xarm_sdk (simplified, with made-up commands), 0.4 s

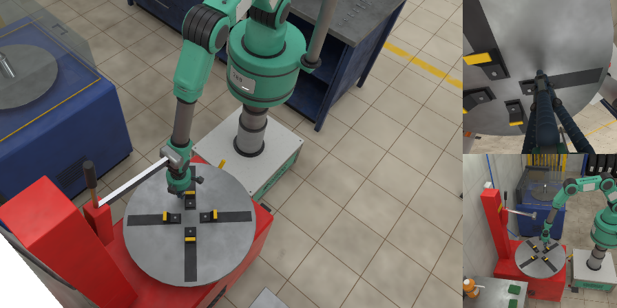R 658 100 706, 0 0 -100, -18 -98 0, 2. Camera 1119 681 2170, -45 -32 -84, -66 75 6
arm.set_servo_cartesian([657.7, 99.7, 705.6, 179.7, 0.1, -10.6])
arm.set_gripper_position(12)

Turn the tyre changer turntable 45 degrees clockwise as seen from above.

arm.set_servo_cartesian([645.0, 105.9, 705.5, 179.8, 0.1, -18.5])
arm.set_gripper_position(1)
